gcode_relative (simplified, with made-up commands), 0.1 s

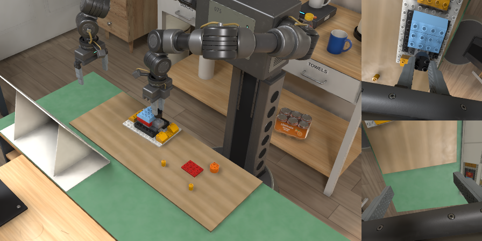R 560 -290 190, 0 0 -100, 100 9 0, 110. L 467 -37 117, 0 0 -100, -100 -9 0, 25. Base. Camera 1321 879 1172, -55 -51 -66, -70 71 3

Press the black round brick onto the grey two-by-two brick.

T2 G91 G1 X0.1 Y1.3 Z-2.9 A0.0 B0.0 C0.0 S0.4
